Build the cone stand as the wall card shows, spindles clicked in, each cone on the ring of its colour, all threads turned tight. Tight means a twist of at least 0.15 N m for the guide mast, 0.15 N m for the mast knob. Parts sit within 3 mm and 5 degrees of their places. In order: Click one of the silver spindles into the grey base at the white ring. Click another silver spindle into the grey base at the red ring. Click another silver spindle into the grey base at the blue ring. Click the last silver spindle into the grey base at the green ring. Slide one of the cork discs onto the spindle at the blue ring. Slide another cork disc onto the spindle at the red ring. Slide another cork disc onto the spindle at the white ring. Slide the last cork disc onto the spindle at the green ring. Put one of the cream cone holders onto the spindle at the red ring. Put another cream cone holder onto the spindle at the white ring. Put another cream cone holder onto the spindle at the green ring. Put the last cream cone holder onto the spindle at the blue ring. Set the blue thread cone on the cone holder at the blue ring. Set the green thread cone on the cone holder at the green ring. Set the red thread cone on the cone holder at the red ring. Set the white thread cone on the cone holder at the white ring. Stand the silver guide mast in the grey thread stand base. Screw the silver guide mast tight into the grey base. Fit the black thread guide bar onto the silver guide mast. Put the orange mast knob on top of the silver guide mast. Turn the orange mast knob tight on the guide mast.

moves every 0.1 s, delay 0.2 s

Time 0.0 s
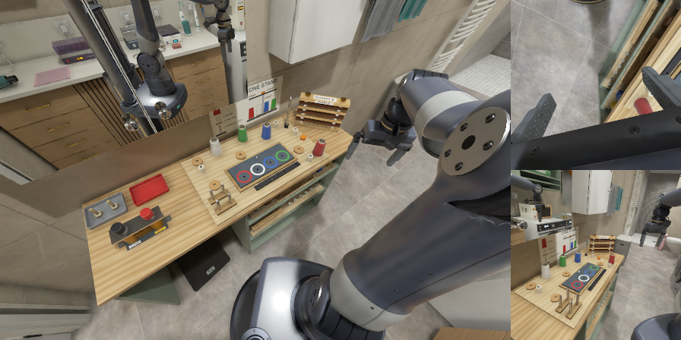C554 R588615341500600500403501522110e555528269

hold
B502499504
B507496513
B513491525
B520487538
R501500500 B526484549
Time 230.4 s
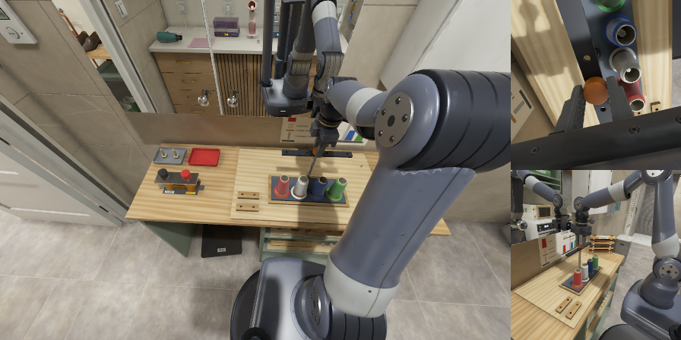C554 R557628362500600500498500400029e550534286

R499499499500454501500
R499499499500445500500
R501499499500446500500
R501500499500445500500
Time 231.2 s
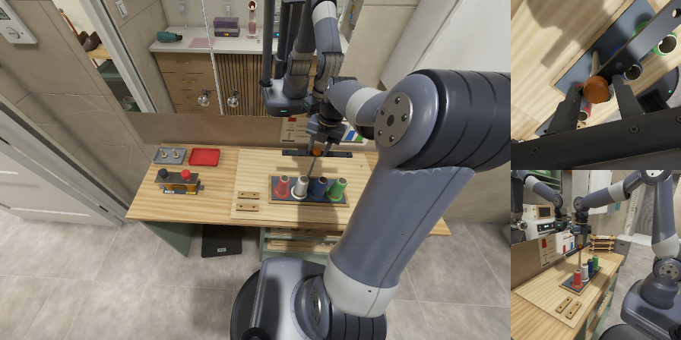C554 R557628362500600499589500454038e550534286

R500499499500555500500
R500499499500555500500
R500499499500547500513
R500499499500509500500
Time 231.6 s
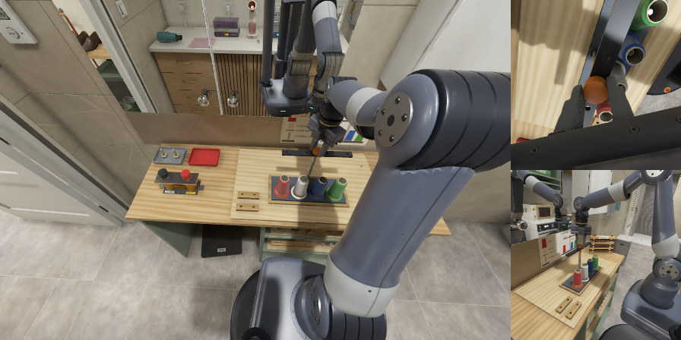C554 R557628362500600500536500407029e550534286

R500499499500468500500
R501500499500449500500
R501500499500446500500
R501500499500445500500
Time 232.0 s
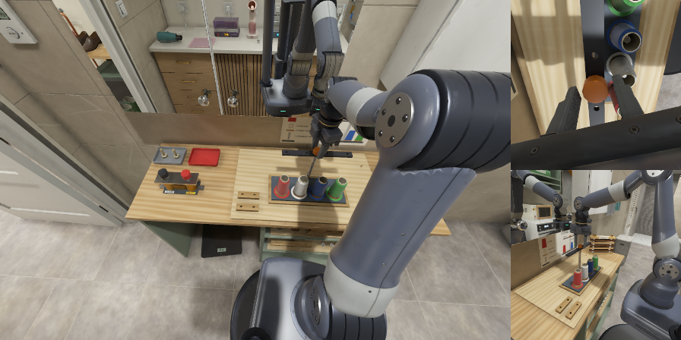C554 R556628362500600500540500409042e550534286

R500499500501453500478
R500499500501492500500
R500499499500532500500
R500500499500551500500
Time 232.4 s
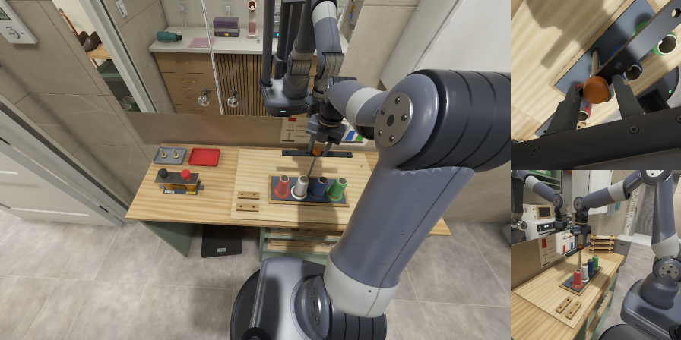C554 R557628362500600500589500455033e550534286

R500500499500555500500
R500500499500554500500
R500500499500547500513
R500499499500509501500
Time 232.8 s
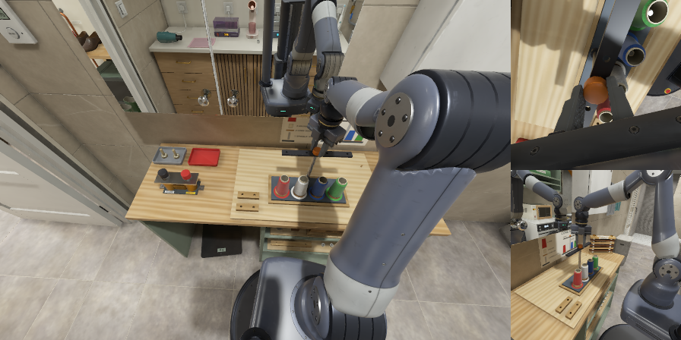C554 R557628362500600500536500407029e550534286

R500499499500468500500
R500499499500449500500
R500500499500446500500
R501500500500446500500
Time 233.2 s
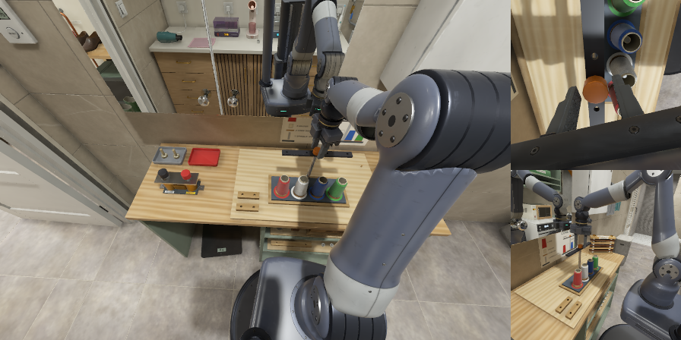C554 R557628362500600500541500409042e550534286

R501500500500453500478
R500499499500491500500
R500499499500532500500
R500499499500551500500
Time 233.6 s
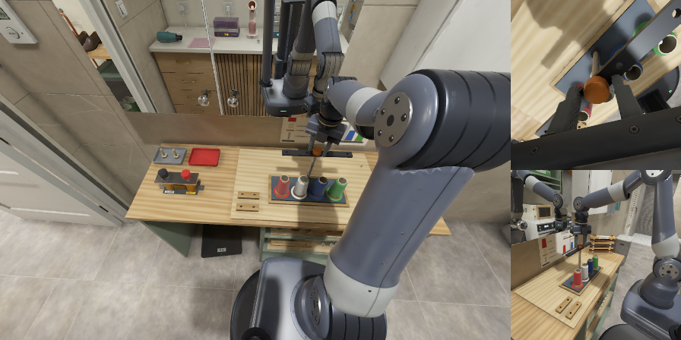C554 R557628362500600499589500454037e550534286

R500499499500554500500
R500499499500555500500
R500499499500548500513
R500499499500509500500
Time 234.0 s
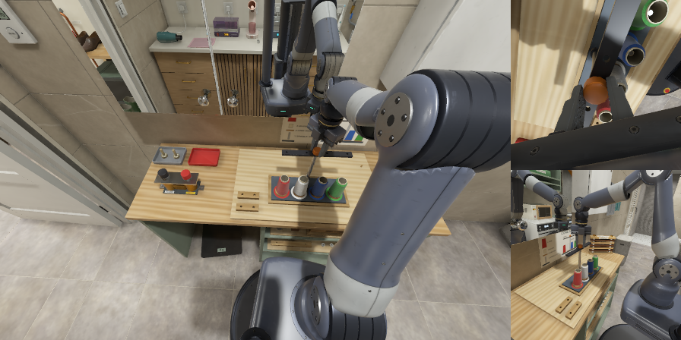C554 R557628362500600500546500411028e550534286

R500499499500468500500
R500499499500449500500
R500500499500446500500
R500500499500445500500
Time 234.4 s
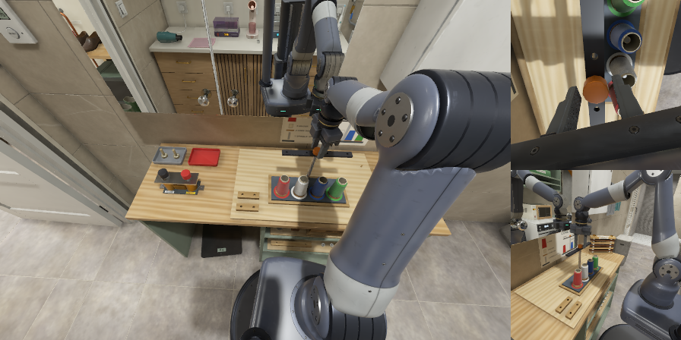C554 R557628362500600500540500408041e550534286

R501499499501453500479
R501499500501491500500
R501499499500532500500
R500500499500550500500
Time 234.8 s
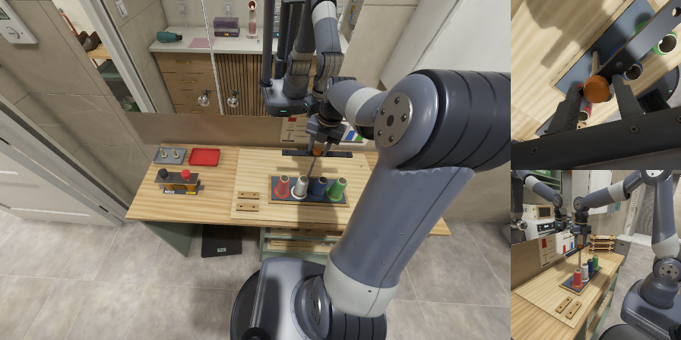C554 R557628362500600500589500454041e550534286

R500500499500555500500
R500500499500555501500
R500500499500547501513
R500500499500509500500
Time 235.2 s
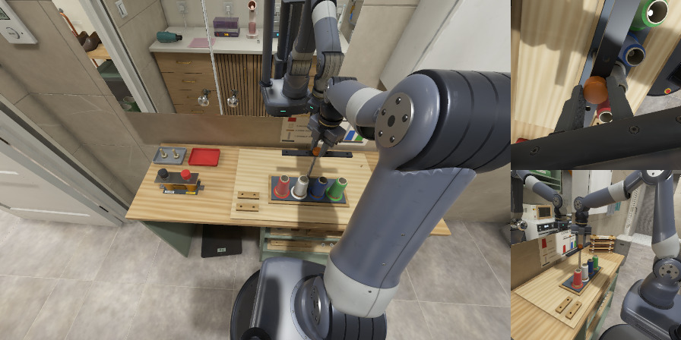C554 R557628362500600500536500407028e550534286

R500499499500468500500
R500499500500449500500
R501499500500446500500
R500500499500445500500
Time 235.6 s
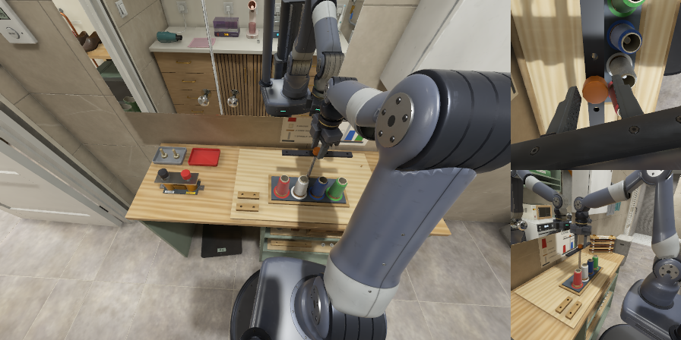C554 R557628362500600500540500408041e550534286

R500500499500453500479
R500499499500491500500
R501499499500532500500
R500499499501551500500
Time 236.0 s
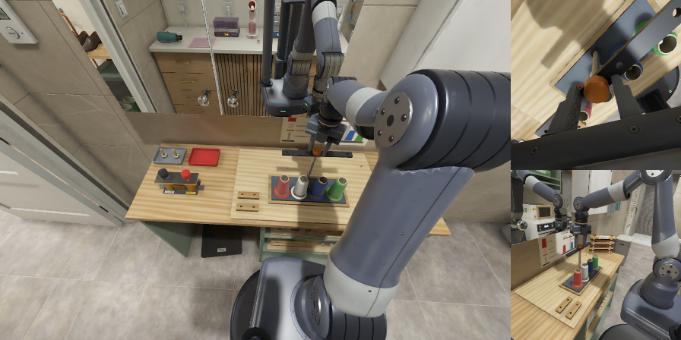C554 R556628362500600499589500454035e550534286

R500499499500555500500
R500499500500555500500
R500499499500551500500
R500499499500532500500
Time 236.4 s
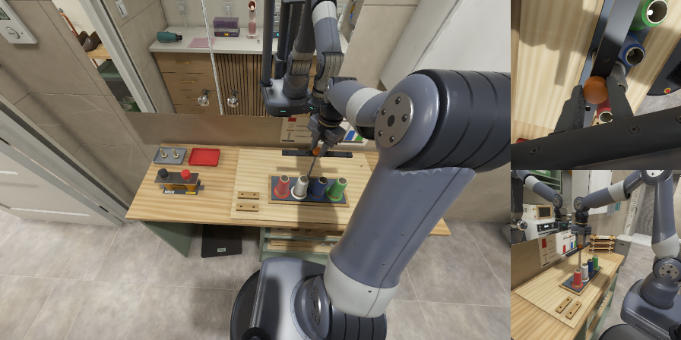C554 R557628362500600500545500411029e550534286

hold
hold
R500499499500500500500
R500499499500496500513
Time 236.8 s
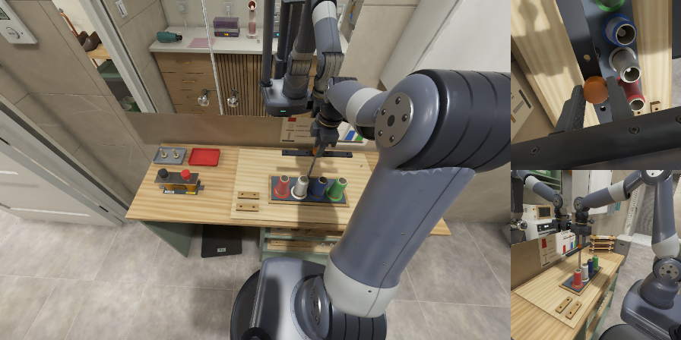C554 R557628362500600500498500400029e550534286

R500499499500477500500
R500499499500457500500
R501499499500447500500
R501499499500446500500
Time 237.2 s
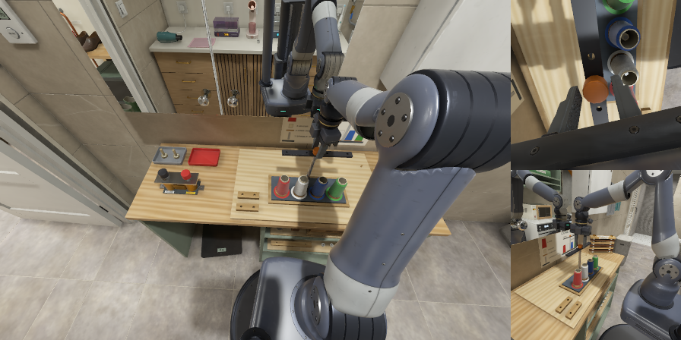C554 R557628362500600500531500405042e550534286

R500500499501446500500
R500500499501453501478
R501499499500491500500
R501499500500532500500
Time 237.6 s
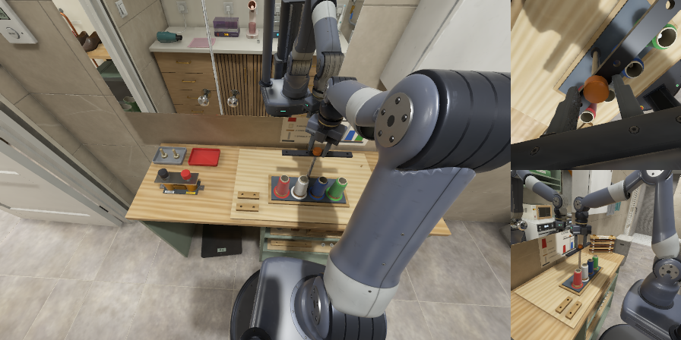C554 R556628362500600500585500448042e550534286

R500500500500551500500
R500499499500554500500
R500499499500554500500
R500499499500547500513
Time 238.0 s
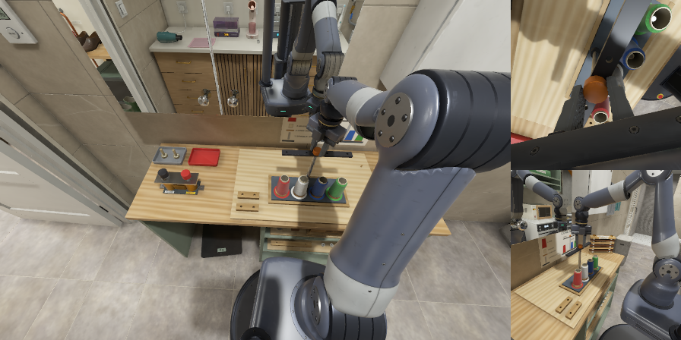C554 R557628362500600500545500411029e550534286

R500499499500509500500
R500499499500468500500
R501500499500449500500
R501500499500445500500
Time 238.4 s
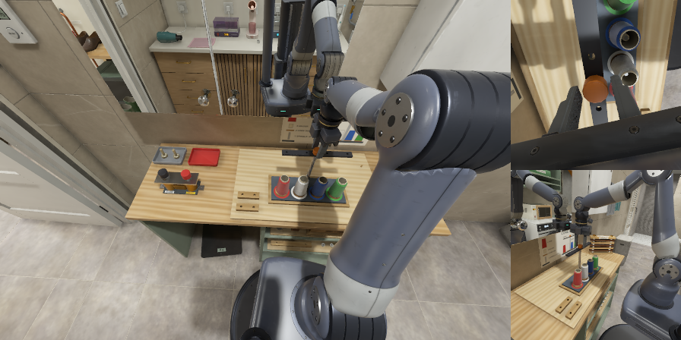C554 R557628362500600500531500405042e550534286

R500500499500445500500
R500499499500453500478
R500499500500491500500
R501499500500532500500
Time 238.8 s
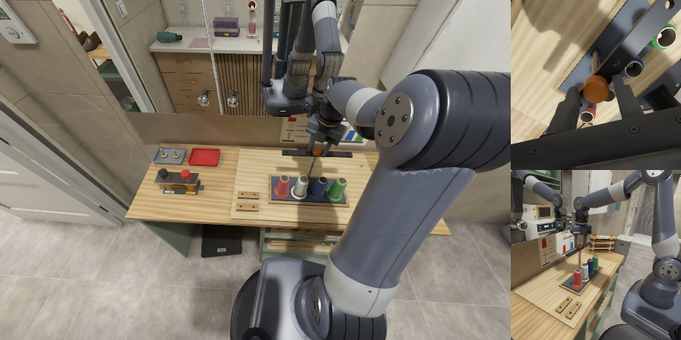C554 R556628362500600500585500448042e550534286

R501500499500551500500
R500500499500555500500
R500500499500555500500
R500500499500547500513
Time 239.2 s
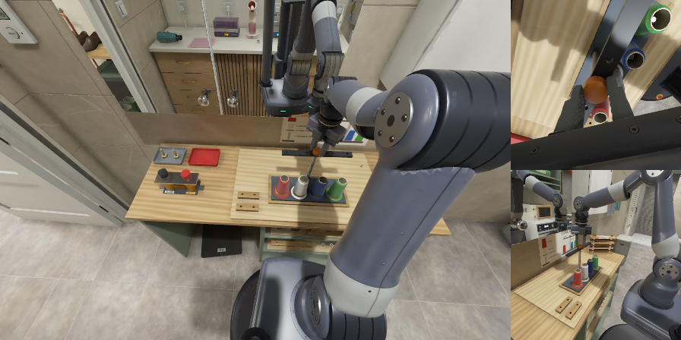C554 R557628362500600500545500411029e550534286

R500500499500509500500
R500499499500468500500
R500499499500449501500
R500499499500446501500
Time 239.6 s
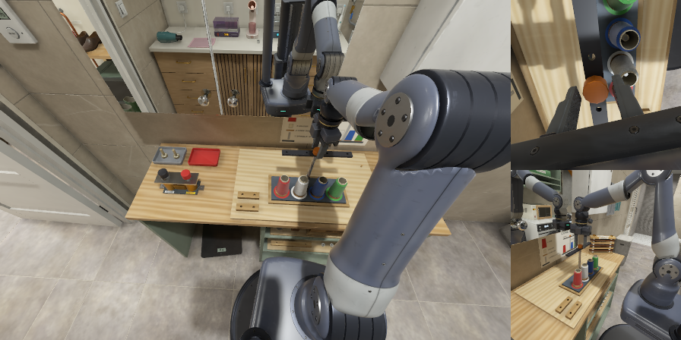C554 R557628362500600500521500402042e550534286

R501500500501445500500
R501500500501452500478
R500499499500490500500
R500499499500532500500
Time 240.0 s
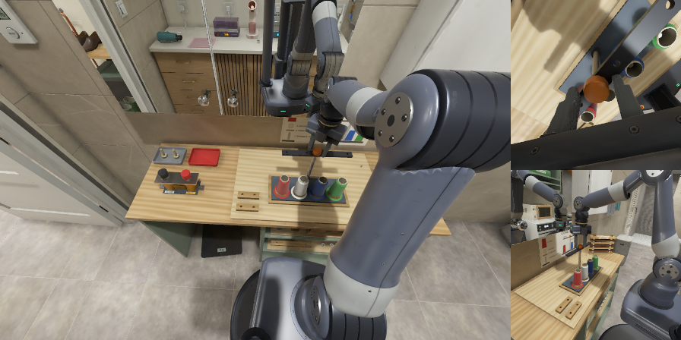C554 R557628362500600500589500454036e550534286

R500499499500552500500
R500499499500556500500
R500499499500555500500
R500499499500549500513
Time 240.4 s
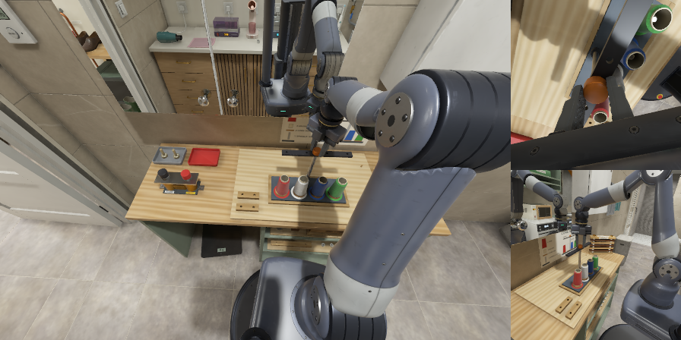C554 R557628362500600500545500411028e550534286

R500499499500491500500
hold
hold
hold
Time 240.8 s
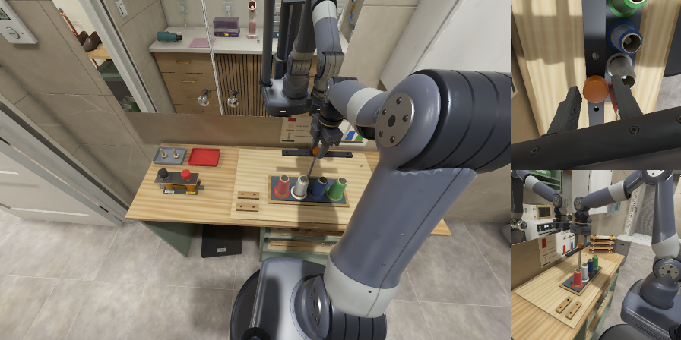C554 R557628362500600500534500406041e550534286

hold
R501500499500487500500
R501500499500476500479
R501500499500482500500
hold
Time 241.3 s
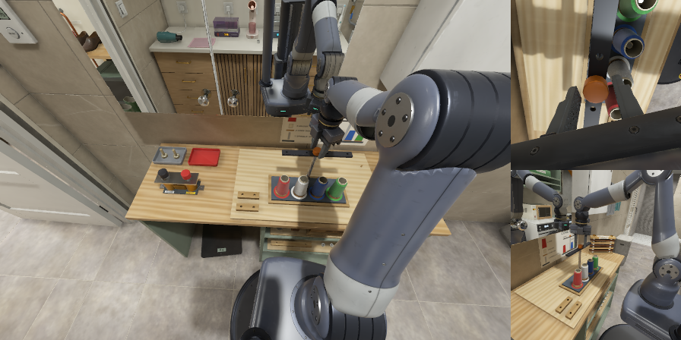C554 R557628362500600500541500409041e550534286

hold
hold
hold
R500499499500502500500
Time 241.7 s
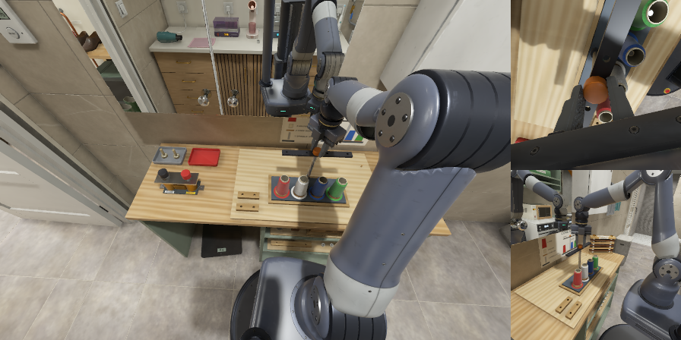C554 R557628362500600500555500416029e550534286

R500499499500509500500
R500499499500518500500
R501499499500523500500
R501499499500524500500
R501499499500523500500
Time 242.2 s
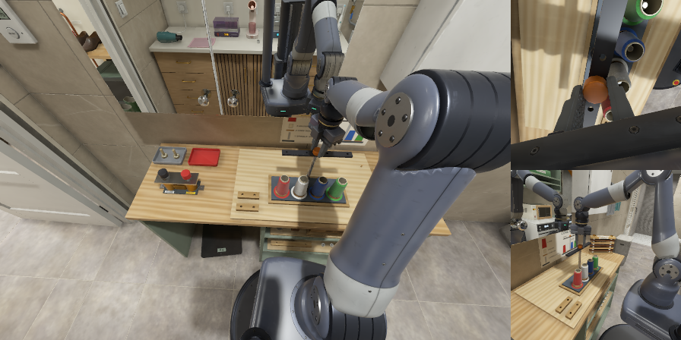C554 R557628362500600500540500408029e550534286

R501499499500521500500
R500499499500514500500
R500499499500506500500
hold
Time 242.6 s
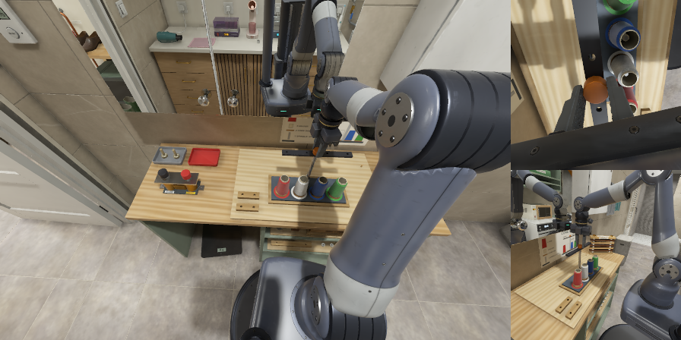C554 R557628362500600500510500400029e550534286

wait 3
R501499499
hold
hold
R501499499500502500512
hold
hold
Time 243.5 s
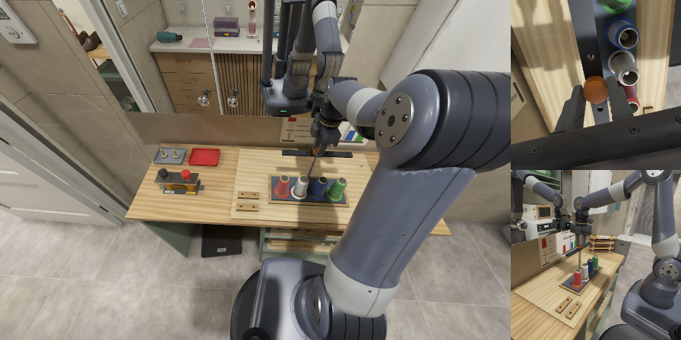C554 R557628362500600500508500400031e550534286

R501500499
hold
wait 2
R500490499
R501480496
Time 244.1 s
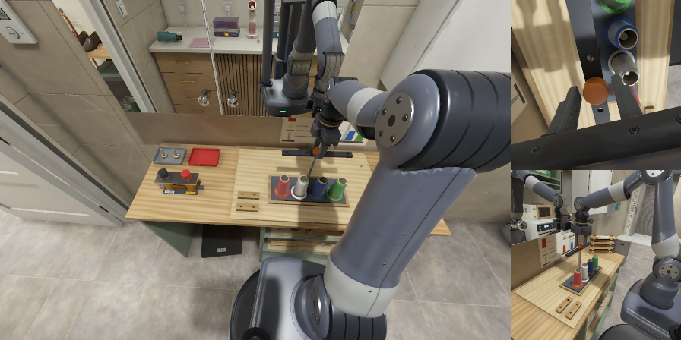C554 R557628362500600500507500400040e550534286

R505479484
R510484470
R512491459
R512498455
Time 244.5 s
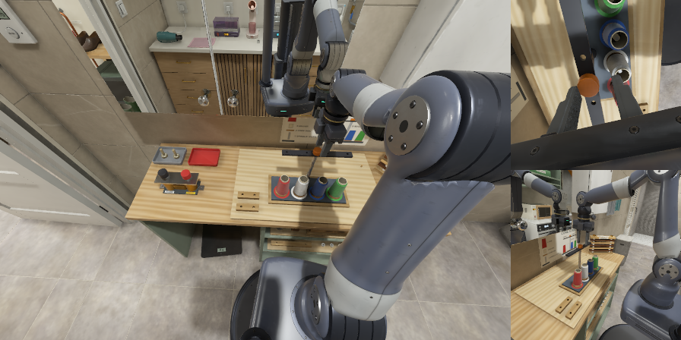C554 R558621357500600500507500400040e550532281

R512501454
R512500456
R510499464
R508498474
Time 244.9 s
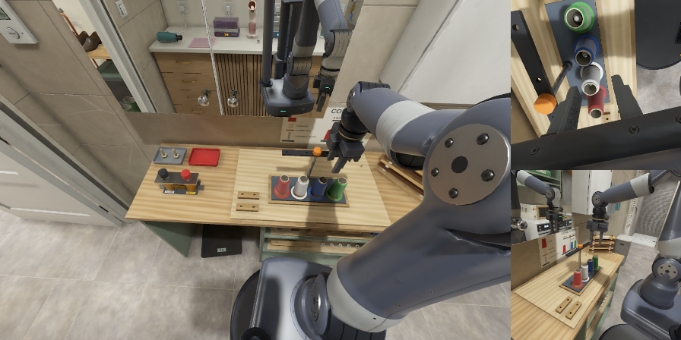C554 R564620336500600500507500400040e549527261

R505499486
hold
hold
hold
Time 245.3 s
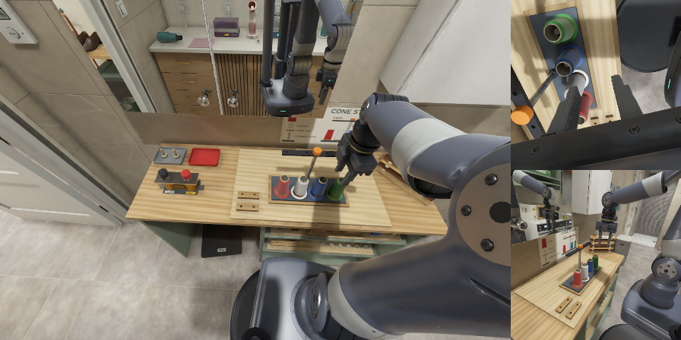C554 R567620329500600500507500400040e548526255

hold
hold
hold
R501500500
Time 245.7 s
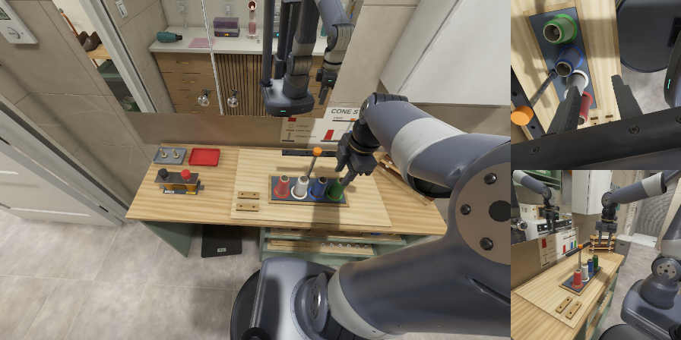C554 R566620329500600500507500400040e548526255

hold
hold
hold
hold
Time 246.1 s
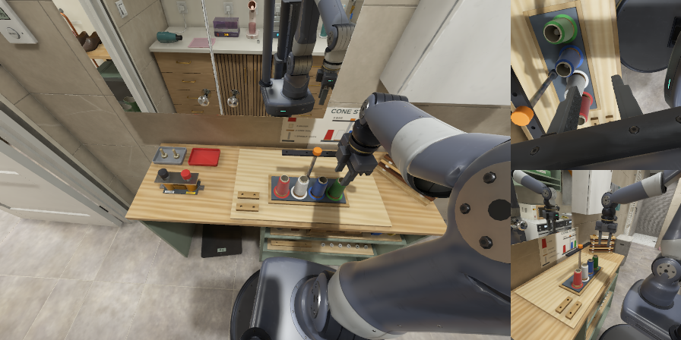C554 R567620329500600500507500400040e548526255

done
